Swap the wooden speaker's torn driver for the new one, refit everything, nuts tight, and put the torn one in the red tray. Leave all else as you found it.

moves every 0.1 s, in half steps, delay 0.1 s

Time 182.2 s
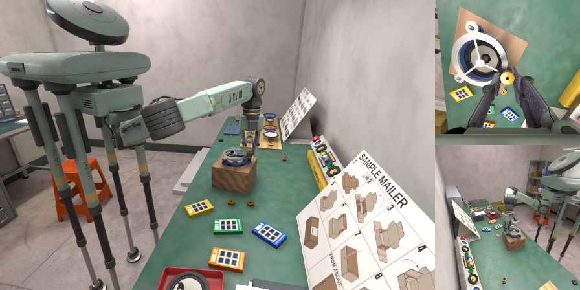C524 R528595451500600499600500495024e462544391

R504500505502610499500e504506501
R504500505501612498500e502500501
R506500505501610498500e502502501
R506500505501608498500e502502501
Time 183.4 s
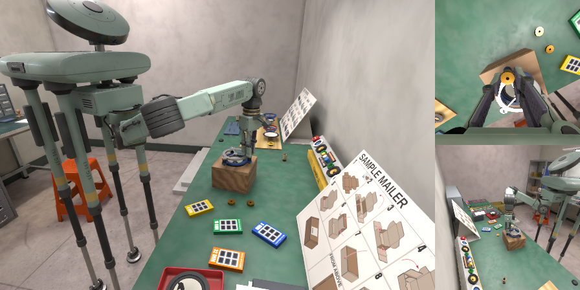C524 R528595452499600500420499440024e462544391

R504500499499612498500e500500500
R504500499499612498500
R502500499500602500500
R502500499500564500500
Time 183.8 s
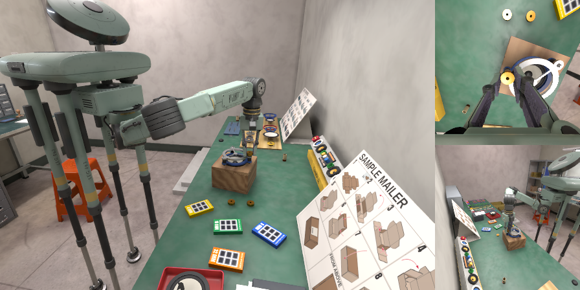C524 R528595452500600500402500518024e462543391

R502500499500524500500
hold
hold
R500500500500486500510
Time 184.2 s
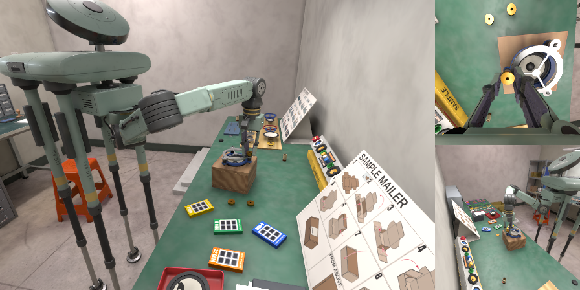C524 R528595452500600500411500545024e461540392

R500500500500466500509e505516494
R500500500500434500500
R502500499500406500500
R500500500500392500500
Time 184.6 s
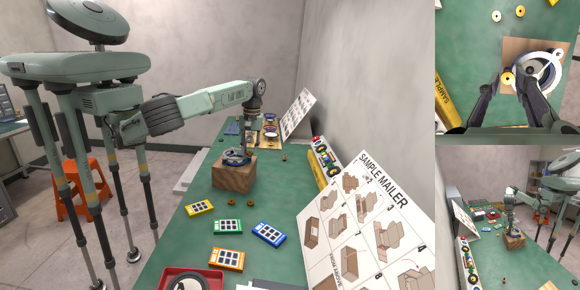C524 R528595452500600500402500522033e462543391

R501500502500390500500
R500500500500390500500e513538494
R500500500500390500500
R500500500500392500500
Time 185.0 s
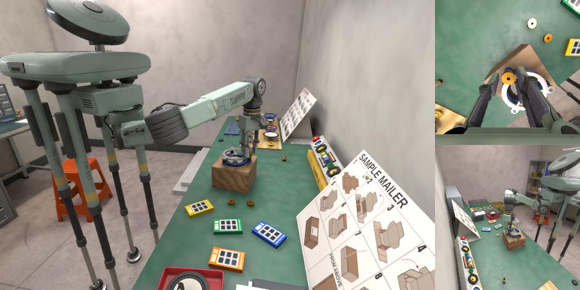C524 R529595452500600500417500444033e464550390

R500500500500392500500e499502498
R500500500500390500500
R500500500500388500500e499504498
R500502500500390500500e496494499
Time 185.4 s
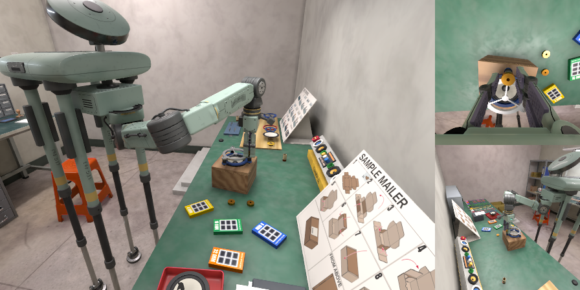C524 R529595452500600500483500401033e466553390

R500500500500390500500
R498498501500390500500e498498499
R500500500500388500500e498494501
R500500500500390500500
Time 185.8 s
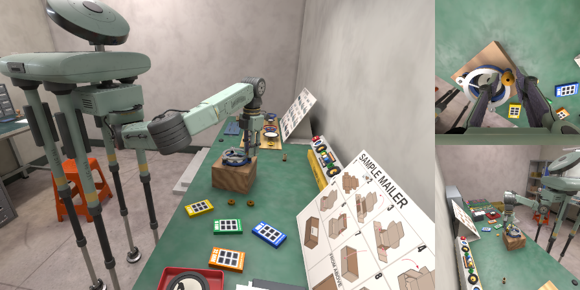C524 R528595452500600500560500420033e465553390

R500500500500392500500e502504499
R500500500500388500500e498494501
R500500500500390500500
R500500500500390500500e498496501
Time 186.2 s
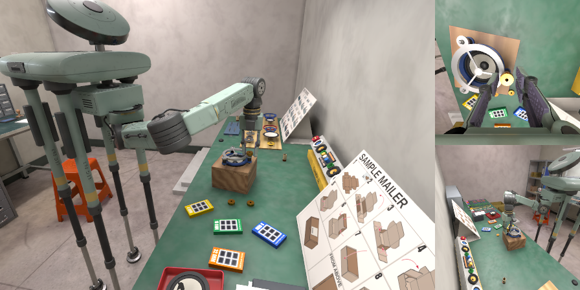C524 R529595452500600500599500490033e465553390

R502500499500390500500
R500500500500392500500e502504499
R500502500500388500500e498494501
R500500500500392500500
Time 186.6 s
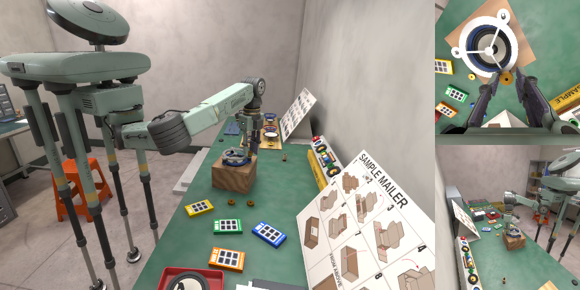C524 R529595452500600500575500566033e466553390

R498498501500392500500e504508501
R500500500500390500500e498494501
R500500500500390500500
R500500500500390500500
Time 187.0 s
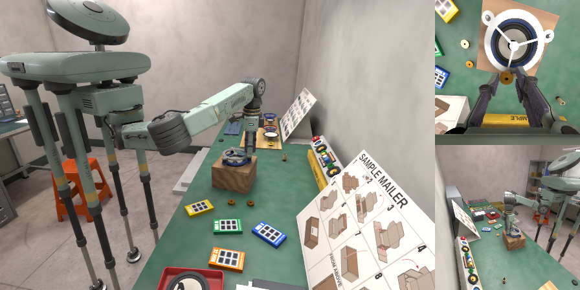C524 R529595452500600500505500600033e465553390

R500500500500398500500
R502500499500434500500
R500500500
hold
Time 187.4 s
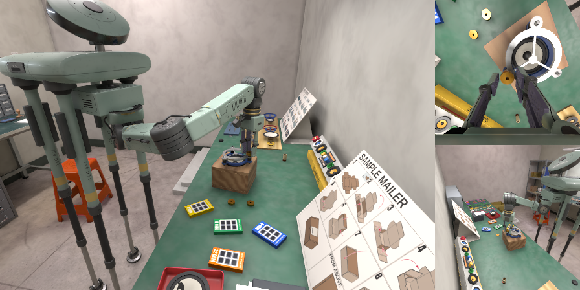C524 R529595452500600501441499580033e467557390

hold
R500500500500514500487
R500500500500532500500
R500500500500564500500
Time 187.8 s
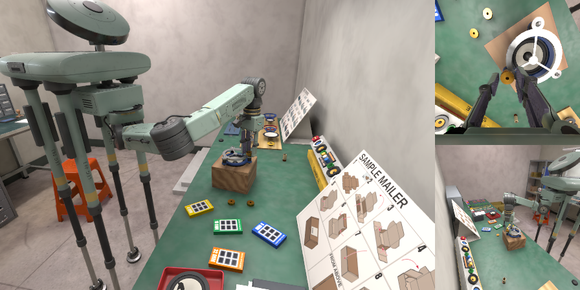C524 R528595452500600500443499582032e467557389

R500500500500592500500
R499500502500606500500e488464503
R499500502500610500500
R499500502500608500494
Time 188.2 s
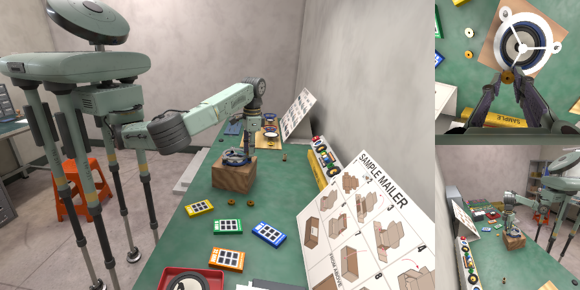C524 R529595451500600500500500600024e465552390

R499500502500610500500
R499500504500608500500
R499500504500608500500e495482506
R500500506502610499500e501496502
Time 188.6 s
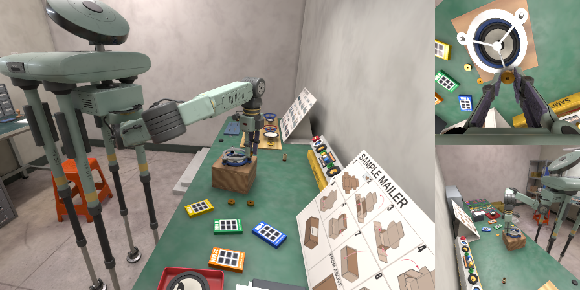C524 R528595451500600500572500569024e462545391

R502500506502610499500e501496502
R502500506502610499500e502502501
R502500506502608499500
R504500505502610499500e504506501
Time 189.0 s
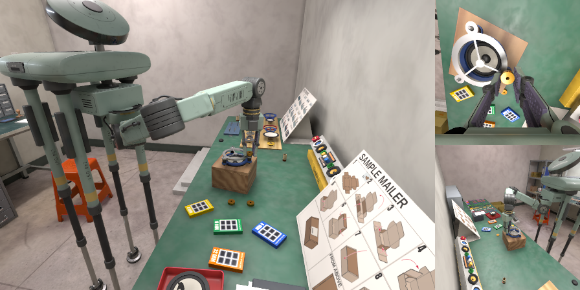C524 R528595451500600499600500494024e462544391

R504500505502610499500e504504501
R504500505501608498500e502504499
R506500505499610498500e502504499
R506500505499612498500e501498502
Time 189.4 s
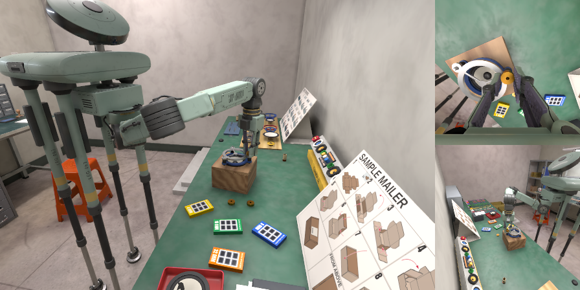C524 R528595451499600500565500424024e462544391

R506500505501612498500e502504499
R505500503501610498500
R505500503501610498500e502504499
R505500503499610498500e500500500
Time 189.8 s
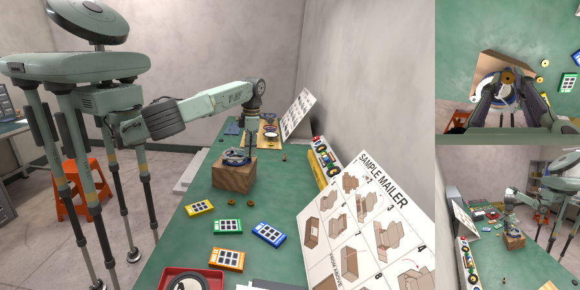C524 R528595451499600500489500401024e462543391

R504500501499610498500e502504499
R504500501499612498500e500500500
R504500501499610498500e498496501
R504500501499608498500e502504499
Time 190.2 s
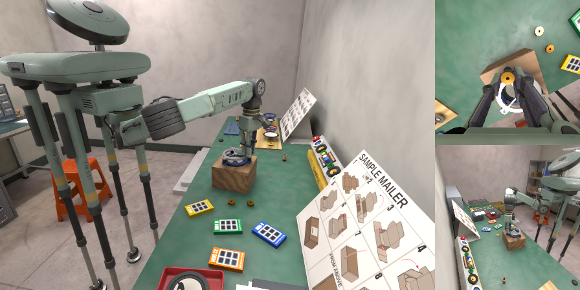C524 R528595452500600500419500441024e462544391

R502500499500610500500
R502500499500610500500
R502500499500602500500
R502500499500566500500
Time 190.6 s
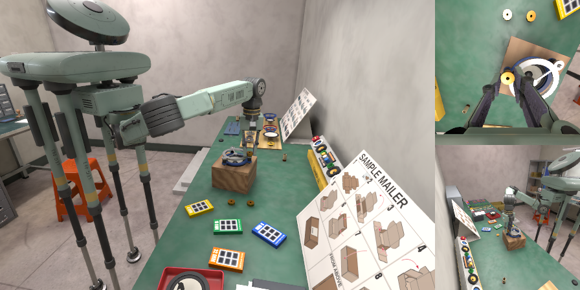C524 R528595452500600500402500517024e461541392

hold
hold
hold
R500500500500500500510
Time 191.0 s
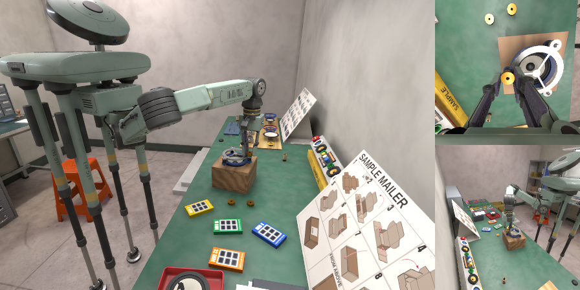C524 R528595452500600500411500545024e460538393

hold
hold
hold
hold
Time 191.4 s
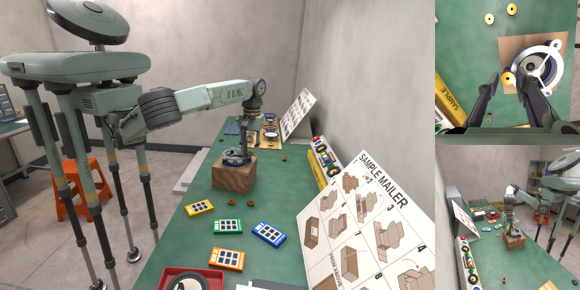C524 R528595452500600500411500545034e460538393

hold
R500492500500496500500e505512496
R500478500500492500500e510524493
R500468494500470500504e510526493
R500466485500434500500e504524491
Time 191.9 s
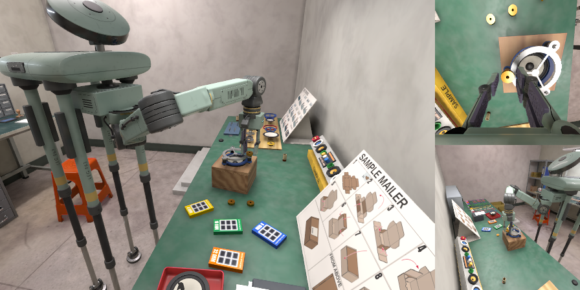C524 R528593451500600500409500543034e461540392

R497474470500410500500e496526485
R496486449500400500500e486532475
R494500435500400500500e480538468
R495514431500400500500e472532467
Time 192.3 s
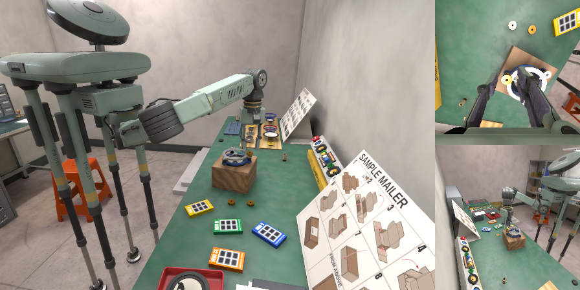C524 R528588445500600500401500484038e460546388

R495526433498398501500e466520470
R494532443498400501500e468512476
R496540449500398500500e469512478
R496548457500400500500e475526478
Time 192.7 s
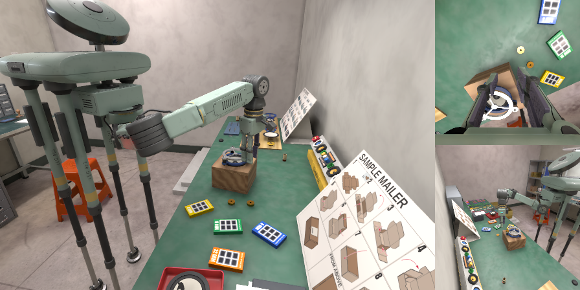C524 R527592431500600500438500421038e454552382

R496556464500400500500e479534479
R498562465500398500500e478524481
R499562467499398498500e480530483
R498564471499398498500e485542484
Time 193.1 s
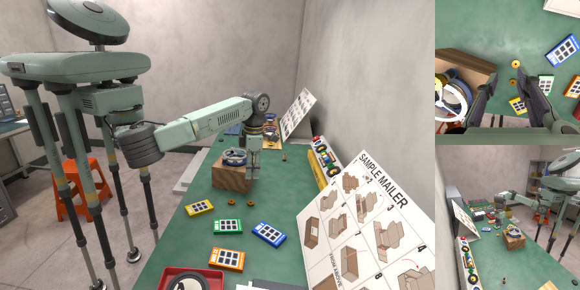C524 R526604422500600500508500400038e449557378

R498562480500402500500e490546486
R497562484500406500500e493544490
R499556490500420500500e496538493
R499540496500446500500e499528496
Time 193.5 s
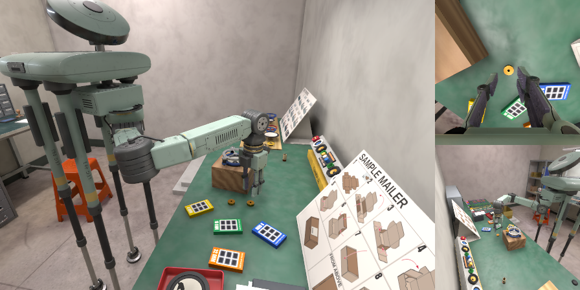C524 R526618417500600500573500431038e447567375

R500524500500470500500
hold
R500500500500498500500
hold
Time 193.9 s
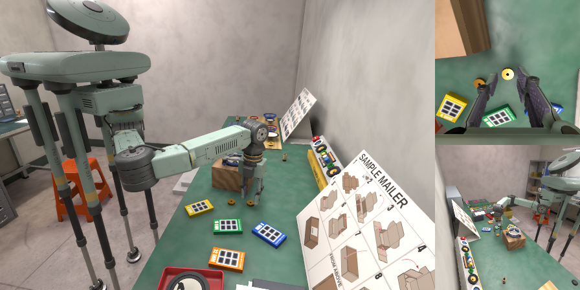C524 R526624417500600500588500453038e446571374

hold
R500514500
R500528500
R500530500
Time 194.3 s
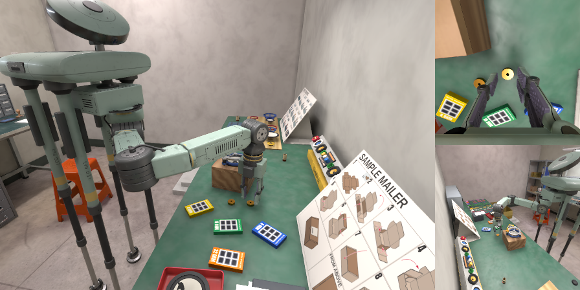C524 R526625417500600500588500453038e446571374

R500520500
R500510500
R500504500
hold
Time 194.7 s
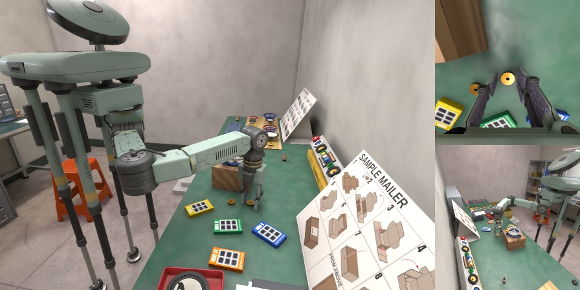C524 R526629417500600500588500453038e446573374

R500500500500500500482
hold
hold
hold
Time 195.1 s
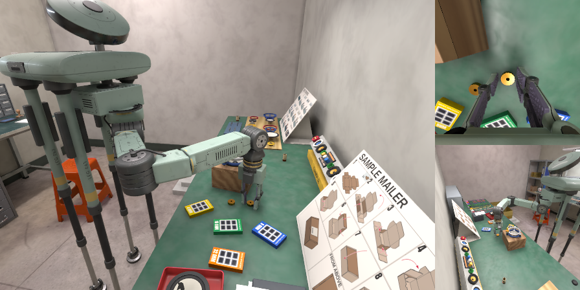C524 R526630417500600500588500453033e446573374

hold
hold
R500500500500500500494
hold
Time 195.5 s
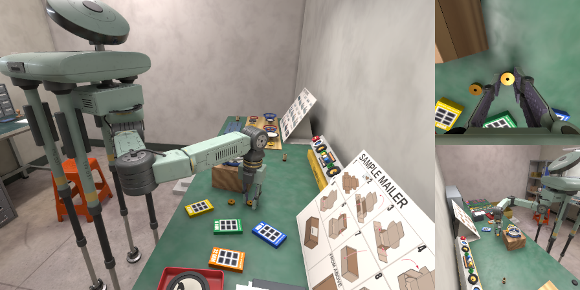C524 R526630417500600500588500453024e446573374

hold
hold
hold
R500482500500496500500
R501464502500486500500
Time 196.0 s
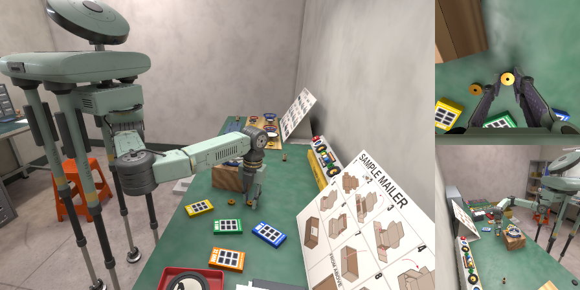C524 R526629417500600500589500454024e446573374

R499440504500458500500
R497424511500430500500
R495410524500410500500
R492404536500400500500e511438516
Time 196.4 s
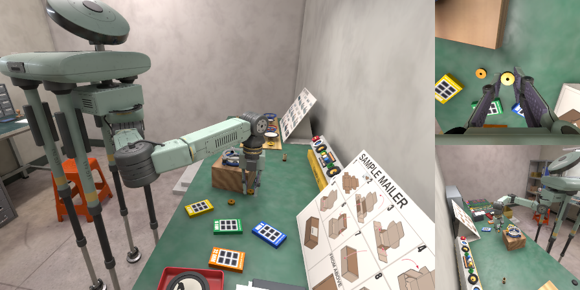C524 R525615419500600500599500490024e447568375

R490406545500402500500e508422521
R488410551500406500500e509426524
R486424554500408500500e517454522
R486436554500408500500
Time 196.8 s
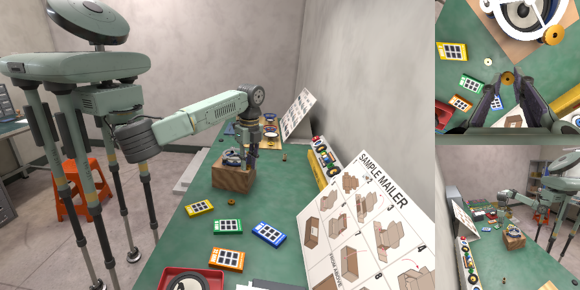C524 R523595429501600500581500558024e449554379

R488462560501408502500e526488518
R484484569501408502500e525480522
R480492583500410500500e530484525
R478492596500412500500e546500530
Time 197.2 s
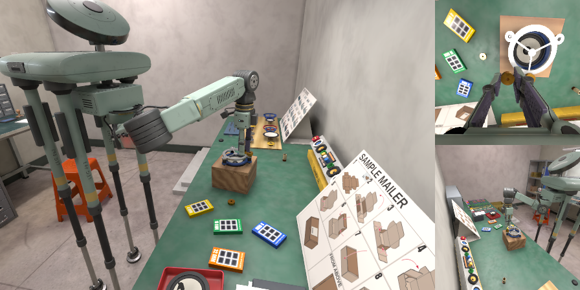C524 R520588442500600500527500596024e454549383

R476494605500408500500
R477498602500404500500
R479508587502404499500
R483522570501408502500
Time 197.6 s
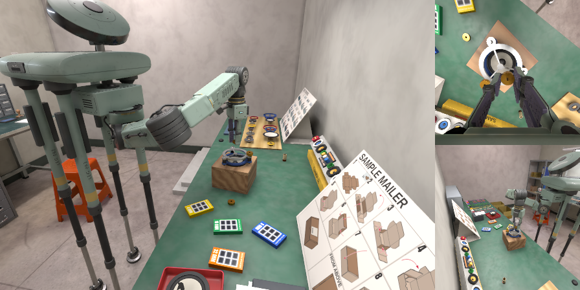C524 R515587464500600500458501591024e465550391

R491528540501428502500
R496526516502456499500e507510504
R499516502502478499500e494498495
Re496492499
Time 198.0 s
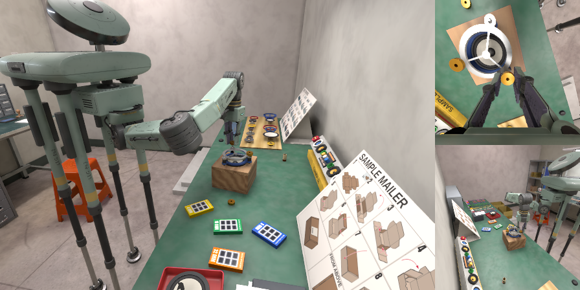C524 R513593472500600500422500563024e472556395

hold
hold
R500500500500498500500
R500502500500494500500
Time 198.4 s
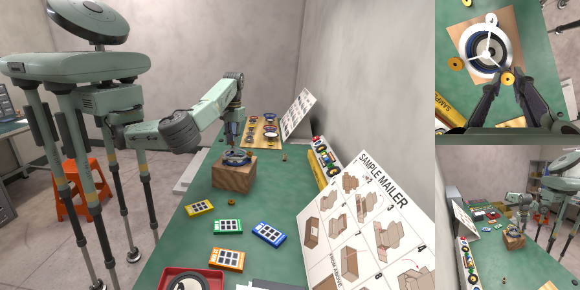C524 R513593472500600500421500562024e471555394

R501504502500492500500
R501508502
R500510500
R500510500
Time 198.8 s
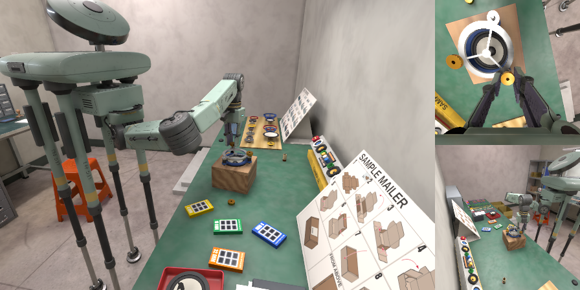C524 R513594472500600500419500558024e472556395

R500510500
R500500500
hold
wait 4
R501500502500514500500
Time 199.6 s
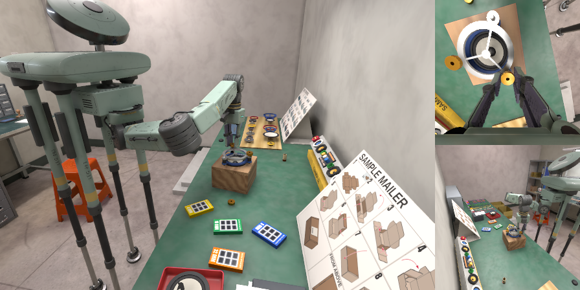C524 R513595471500600500419500558024e472556394

R501500502500532500500
R501500502500564500500
R501500502500594500500
R501500502500608500500
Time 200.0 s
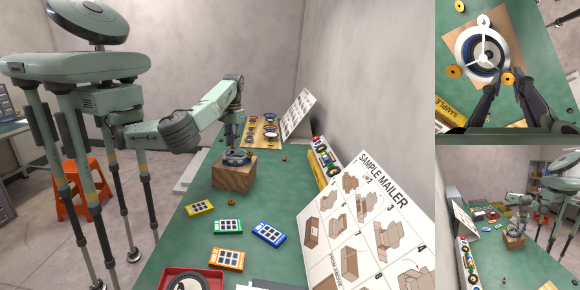C524 R513595471500600500435500576024e471554394

R501500502500610500500
R501500502500610500500
R501500502500610500500e486472502
R501500502499610498500e492484502
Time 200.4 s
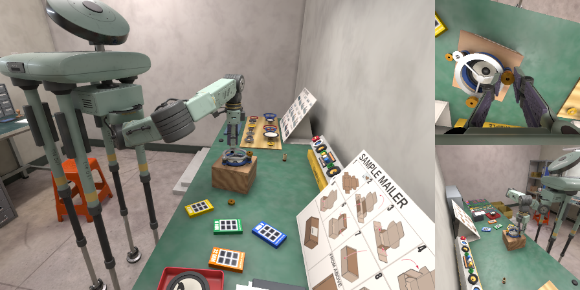C524 R513595471500600500511500599024e467546395

R501500502499610498500e498496501
R501500502500610500500e500496500
R501500502502610499500e500500500
R501500502500612500500e500500500
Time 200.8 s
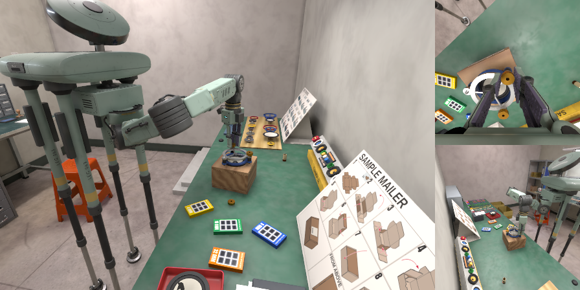C524 R513595471500600500579500561024e466543395

R501502502500612500500e506510500
R502502501500608500500e500500500
R502502501500610500500e502504499
R502502501499612498500e498496501
